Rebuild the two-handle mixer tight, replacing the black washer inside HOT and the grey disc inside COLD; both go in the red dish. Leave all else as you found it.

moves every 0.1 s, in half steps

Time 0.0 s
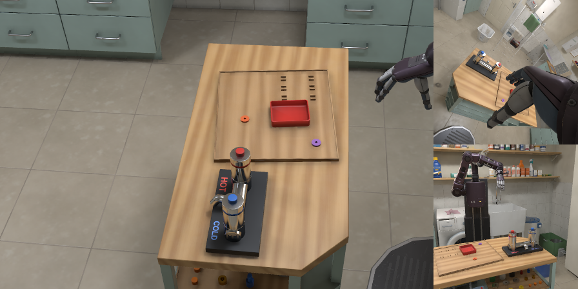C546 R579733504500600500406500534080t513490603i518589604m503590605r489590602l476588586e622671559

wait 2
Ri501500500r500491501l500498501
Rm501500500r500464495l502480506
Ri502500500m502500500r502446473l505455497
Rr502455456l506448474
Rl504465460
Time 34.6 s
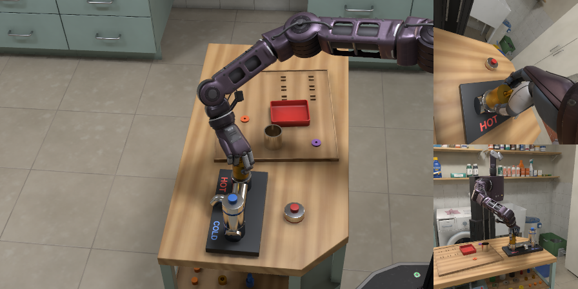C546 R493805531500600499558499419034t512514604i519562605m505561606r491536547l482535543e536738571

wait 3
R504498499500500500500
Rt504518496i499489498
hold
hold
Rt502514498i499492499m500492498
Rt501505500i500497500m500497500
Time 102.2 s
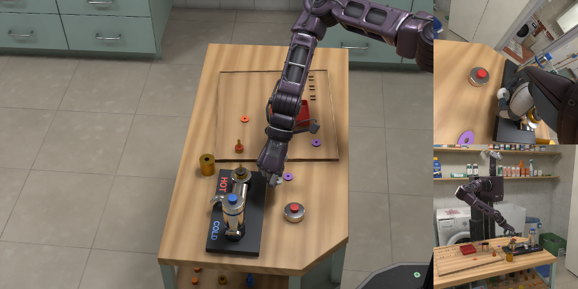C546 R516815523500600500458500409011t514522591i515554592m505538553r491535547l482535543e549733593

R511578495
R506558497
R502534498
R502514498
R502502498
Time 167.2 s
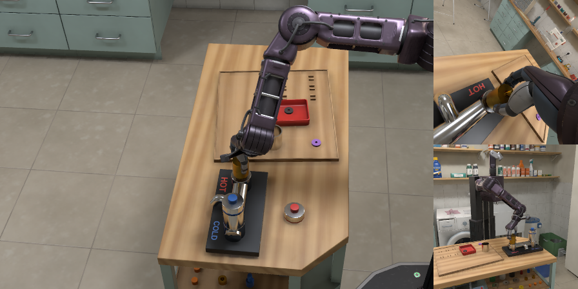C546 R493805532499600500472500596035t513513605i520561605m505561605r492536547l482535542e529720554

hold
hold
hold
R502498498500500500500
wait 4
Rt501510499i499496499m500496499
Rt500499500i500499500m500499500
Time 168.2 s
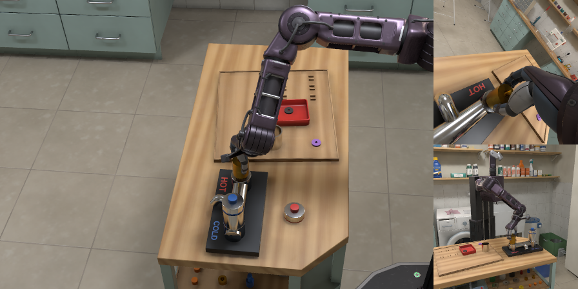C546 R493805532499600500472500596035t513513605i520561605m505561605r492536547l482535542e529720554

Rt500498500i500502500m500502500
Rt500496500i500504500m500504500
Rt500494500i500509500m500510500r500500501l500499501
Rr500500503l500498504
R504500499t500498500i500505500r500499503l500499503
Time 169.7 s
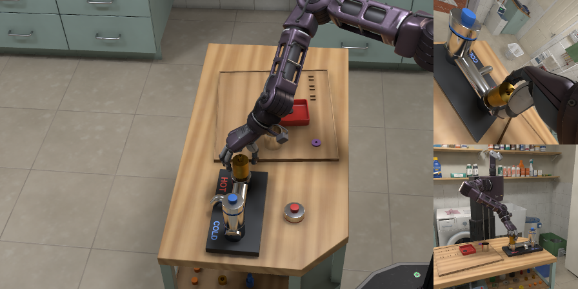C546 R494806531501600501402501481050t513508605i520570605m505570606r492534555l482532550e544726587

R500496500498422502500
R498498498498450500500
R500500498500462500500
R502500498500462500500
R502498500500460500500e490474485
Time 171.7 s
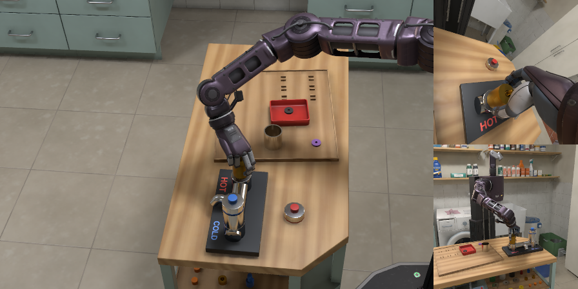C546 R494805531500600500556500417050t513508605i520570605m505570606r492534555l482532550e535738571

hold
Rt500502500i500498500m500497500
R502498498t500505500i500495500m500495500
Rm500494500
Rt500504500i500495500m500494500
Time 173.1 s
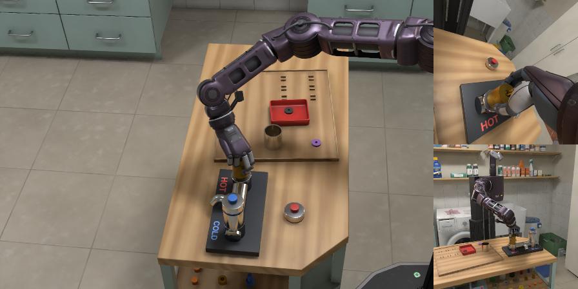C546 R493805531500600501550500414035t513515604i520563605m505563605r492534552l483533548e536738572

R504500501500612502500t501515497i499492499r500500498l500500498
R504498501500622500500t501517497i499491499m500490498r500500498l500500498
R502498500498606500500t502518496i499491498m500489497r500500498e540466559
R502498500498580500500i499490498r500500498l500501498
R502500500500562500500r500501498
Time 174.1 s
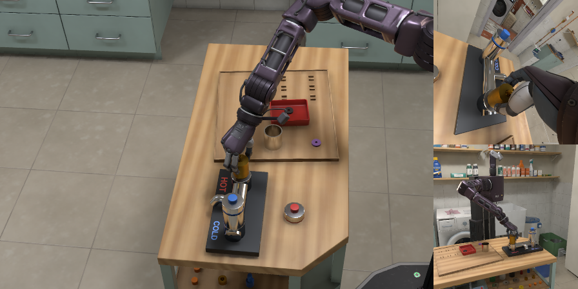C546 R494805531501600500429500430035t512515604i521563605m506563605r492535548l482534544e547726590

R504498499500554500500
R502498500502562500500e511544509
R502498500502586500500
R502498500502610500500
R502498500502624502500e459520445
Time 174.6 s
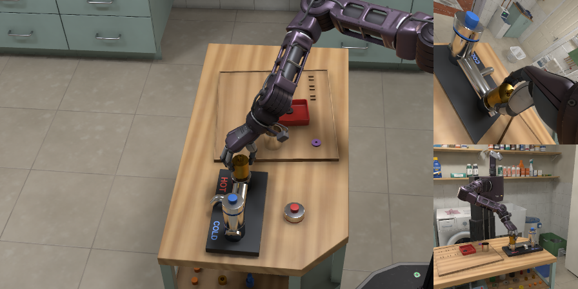C546 R493805531501600500401501486035t513515604i521563605m506563605r491535548l482535543e547734589

R502498498502624502500e446502424
R502500498502618500500e438470405
R502500498502614498500e435434385
R502498500502616500500t504517496m499489497r500501499
R502496502504616499500
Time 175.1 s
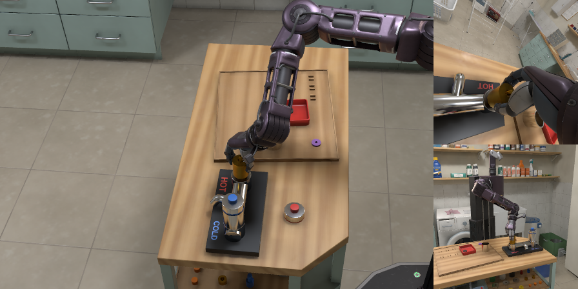C546 R493806531501600499428501569035t513515604i520563605m506563605r491535548l482535543e532725566

R502496500504582499500e478456410
R500496500502538500500
hold
R502496500
Rt502519497m500492498
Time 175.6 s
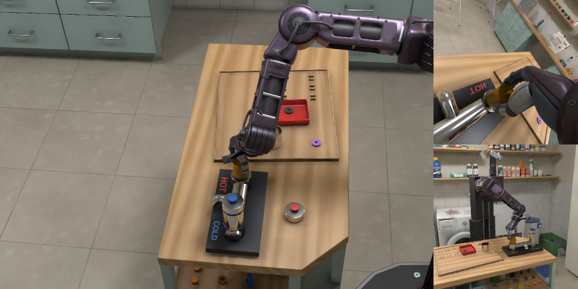C546 R493806531500600500467500594035t514514604i520561605m505561605r491536547l482535543e530720554

Rt501511499i499496499m500496499
Rt500501500i500499500m500499500
Rt500498500i500502500m500502500
Rt500496500i500504500m500504500
Rt500493500i500508500m500509500r500500501l500500501
Rr500499503l500499503
Rt499498500
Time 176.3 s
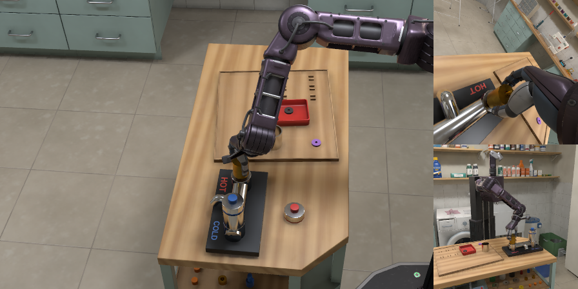C546 R493805531500600500467500594049t514507605i520569605m505569606r491536548l482535544e530720554

Rr500498505l500499505
R502498500500480500500t499502500r500500503l500500503
R502498500500436500500r500500503
R504500499500396500500r500500503l500500501
R506502499500376500500r500500502e531508601
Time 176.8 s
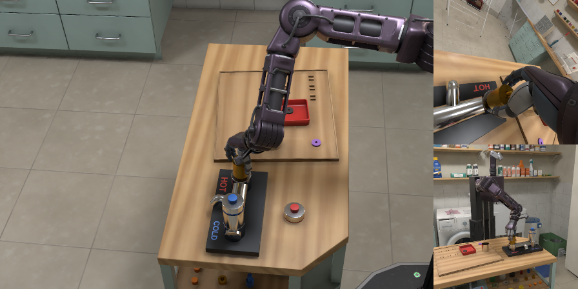C546 R493805531500600500435500576050t513508605i520570605m505571606r492535553l481534548e531718560

R506500497498374500500e549542629
R504498499498376500500r500500501l501500501e564560637
R502498502500376500500
R502496502500376502500
R502496498498390502500l500499501e539500552
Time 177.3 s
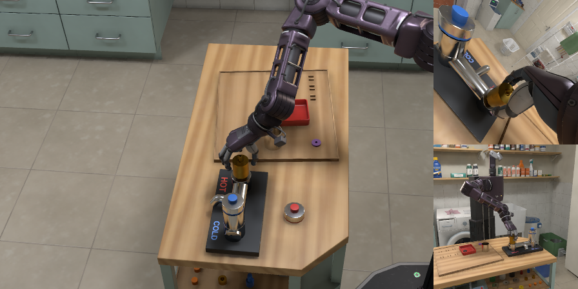C546 R494805531501600501402501480050t513508605i520570605m505571606r492534555l482534549e544726586

R500498498498420500500
R498500500498446500500
R500500498498460500500
R502498498498462500500
R502498498500462500500e490474485
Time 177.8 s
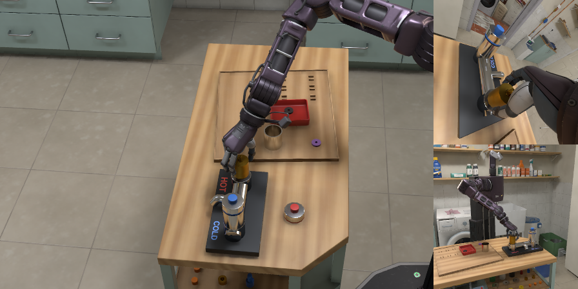C546 R494805531500600500423500436050t513508605i520570605m505571606r492534555l482533550e545722588

R500498500502462502500e495490493
R500500500502460500500
R502500500500454500500
R504498498498450500500
R504498498498450500500
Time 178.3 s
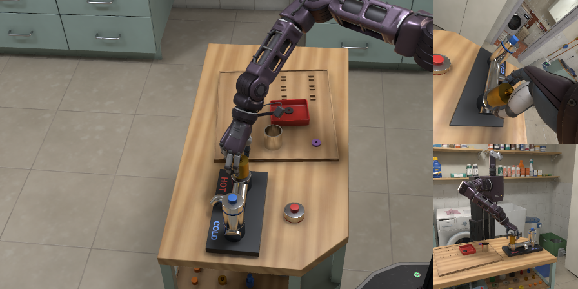C546 R493805532500600500453501412050t513508605i520570605m505571606r492534555l482533550e546727589

R504498498500446500500e499550496
R504500498500424500500
R502500500500398500500
R501498496498380500500e449528418
R501498496500380500500
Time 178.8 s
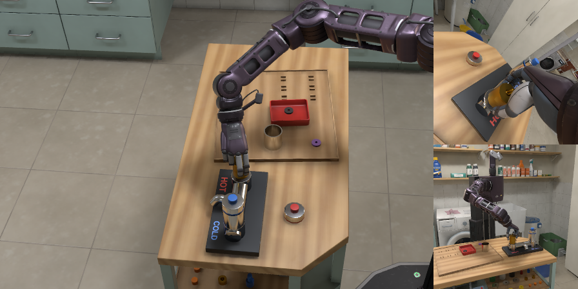C546 R494806532501600500522500403050t513508605i520570605m505571606r492534555l482533550e540737580

R501496496500416502500
Re481498462
hold
R502498502502500500500
hold
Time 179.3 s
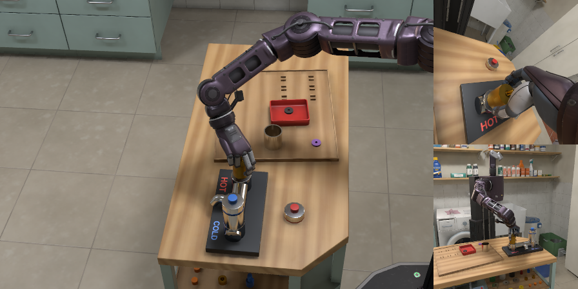C546 R494805531500600500556500417050t513508605i520570605m505571606r492534555l482533550e535738570

hold
hold
Rt500505500i500495500m500495500
hold
Ri500495500m500495500
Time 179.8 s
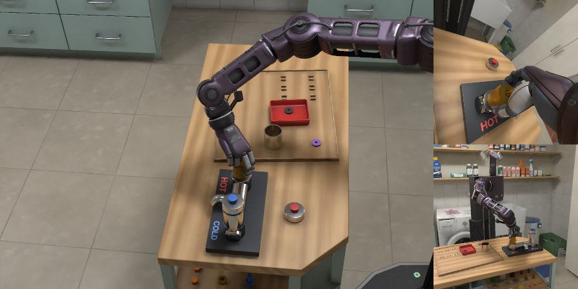C546 R493805531501600500556500417044t513511605i520567605m505568606r492534555l482533550e535738570

Rt500504500i500495500m500494500
Rt500504500i500495500m500494500
Rt500504500i500495500m500494500
Rt500502500i500499500m500498499
Rt501510498i499496499m500495498r500500499l501500499
Rt501517497i499493499m500492497r500500497l501500498
Rt501518496i499491498m500491497
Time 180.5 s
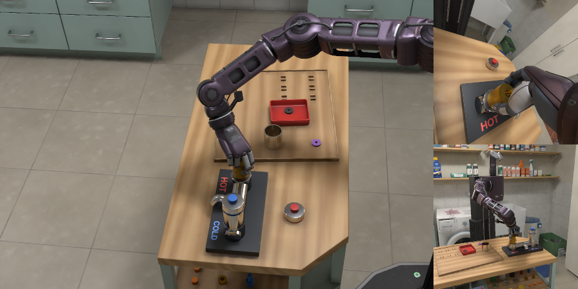C546 R493805531501600500556500417035t513515604i520563605m505563605r492534554l482533549e535738570

R504498498500520502500t501518496i499490498m500489497l501500498
R504498498500564502500t501518496i499490498r500500498l501500498
R504498499500604502500r500500498
R502498500500622500500r500500498l500500498e554470588
R502498500498614500500
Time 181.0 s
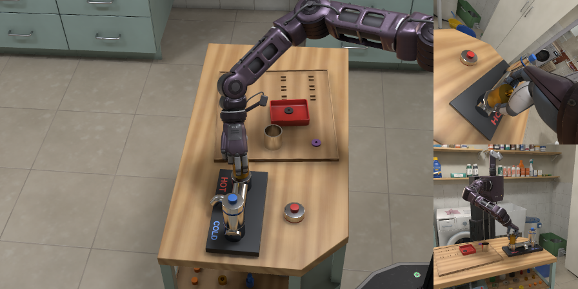C546 R494805531500600501491501400034t512515604i521562605m505563605r492534551l483533546e543734584

R502498498498588500500r500500498l500500498
R502498498500566500500
R502498498500556500500e503464510
R502498500500552500500t503519496r500501498l500501499
R504498499500552500500e503480506
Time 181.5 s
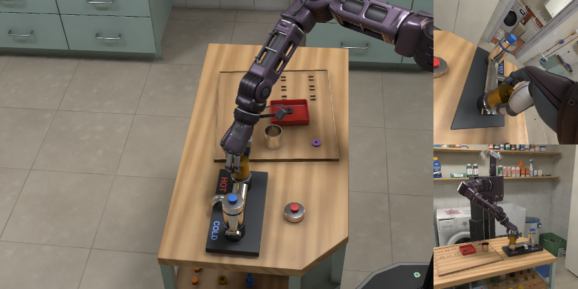C546 R494805531500600500441500420034t512515604i521562605m505563605r492534549l482533544e546726589

R504498498500552500500
R504498498500554500500
R502498500500556500500
R502498500500560500500e509534507
R502498500502582500500
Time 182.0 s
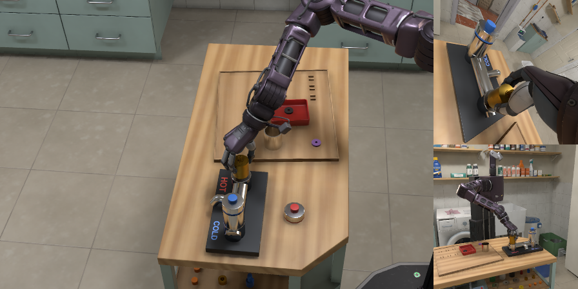C546 R494805531501600500410501456034t512515604i520562605m505563606r492535548l482534544e548729591

R500498500502606500500
R500498500500622502500
R502498500500626502500e451510430
R502500500502626500500e437478403
R504500498502624498500e430436378
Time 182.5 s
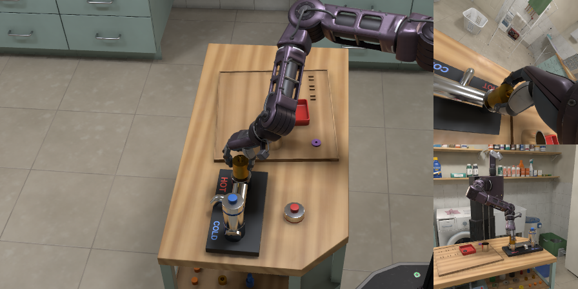C546 R493806531500600499410501543034t512515605i521562605m505563606r492535548l482534544e539733578

R502498500504624498500t504518496r500501499l500501499
R502496502504620499500e460434372
R502496502504584499500e478458410
R502496500502540500500
hold
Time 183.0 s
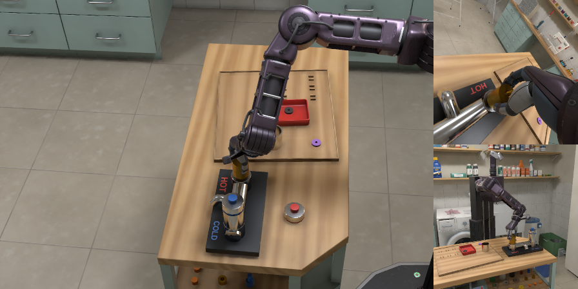C546 R493806531500600500467500594034t513515605i520561605m505562605r492536547l482535543e530720554

hold
hold
Rt501511498i499495499m500495498
Rt500501500i500499500m500499500
Rt500498500i500502500m500502500
Rt500496500i500504500m500504500
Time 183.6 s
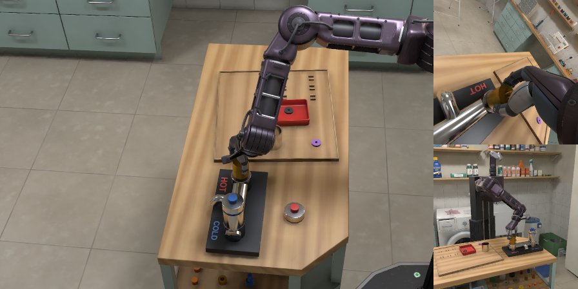C546 R493805531500600500467500594038t513512605i520563605m505564606r492536547l482535543e529720554

Rt500493500i500509500m500509500r500500501l500500501
Rm500507500r500499503l500499503
Rt500497500
Rr500499505l500499505
R504498499500478500500t500501500l500500503
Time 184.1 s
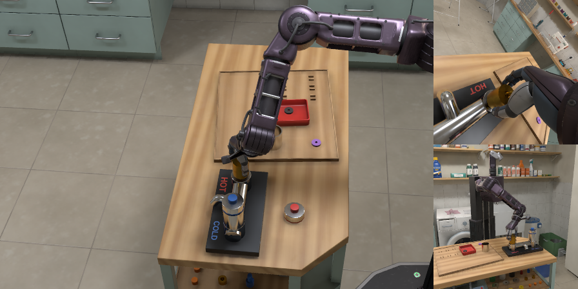C546 R493805531500600500466500594051t513507605i520571605m505571606r492534551l482533547e529720554

R502498500500434500500
R502498500500396500500r500500502l500500501
R506500499498378500500l500500501e531510601
R508500497498376500500r500499502l501499502e549542631
R504500499498378500500e561560633
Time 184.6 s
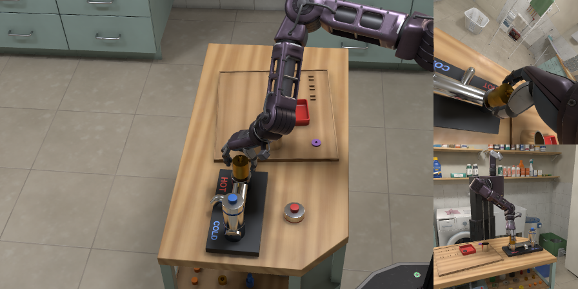C546 R494805531501600500405501532051t513507605i520571605m505571606r492534555l482533549e535721572

R502498502500376502500
R500496502500376502500
R502498498498390502500e537504552
R500498498498420500500
R500498500498448500500
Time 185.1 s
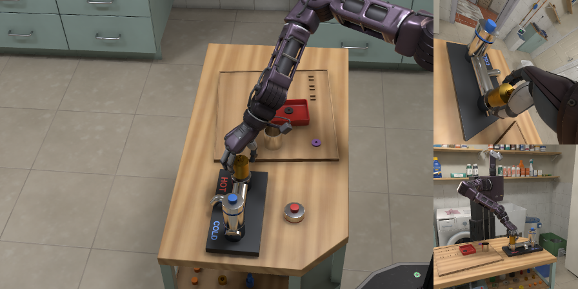C546 R494805531500600501415501448051t513508605i520571605m505571606r492533555l482533550e546726589

R500498500498460500500
R502500498500462500500
R502500498500462500500e488470481
R500498500500462500500e493484489
R498498500500460502500
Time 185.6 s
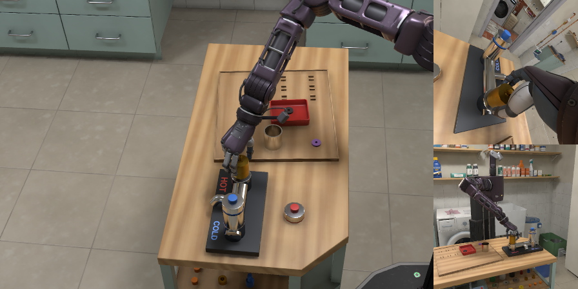C546 R494805531500600500434500425051t513508605i520571605m505571606r492533555l482533550e544720587

R502500498500454500500
R504500498500450500500
R504498498500448500500
R504498498500446500500e502546498
R504498498500424500500
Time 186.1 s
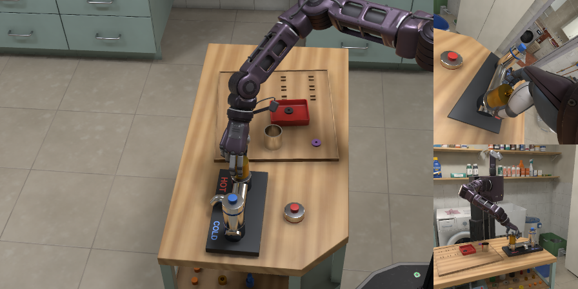C546 R494805531501600501475501403051t513508605i520571605m505571606r492533555l482533550e545731588

R502500500500398500500
R501498496498380500500
R501498496498380500500e445520402
R501498496500418500500
R502496498502462502500
